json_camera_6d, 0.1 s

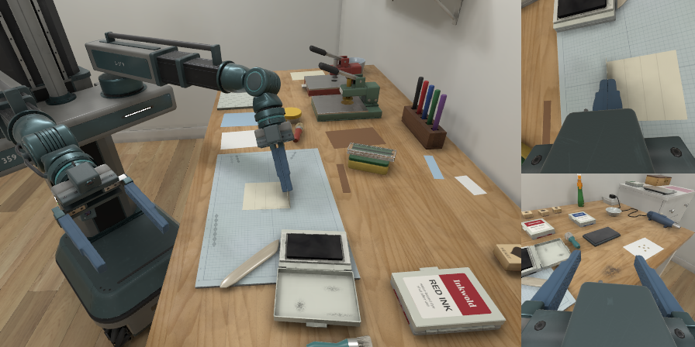R -173 92 431, 71 56 -42, -69 44 -58, 80. L 58 28 719, 23 97 -3, -96 23 19, 0. Camera 467, -6 -82 -57
{"right": {"position": [-0.173, 0.092, 0.431], "rotation": [0.140, -0.697, -0.703, -0.687, 0.443, -0.576], "gripper": 0.080}, "left": {"position": [0.058, 0.028, 0.719], "rotation": [-0.189, 0.014, -0.982, -0.955, 0.229, 0.187], "gripper": 0.000}}

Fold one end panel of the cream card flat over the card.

{"right": {"position": [-0.173, 0.092, 0.431], "rotation": [0.140, -0.697, -0.703, -0.687, 0.443, -0.576], "gripper": 0.080}, "left": {"position": [0.022, 0.030, 0.720], "rotation": [-0.189, 0.014, -0.982, -0.956, 0.228, 0.187], "gripper": 0.000}}
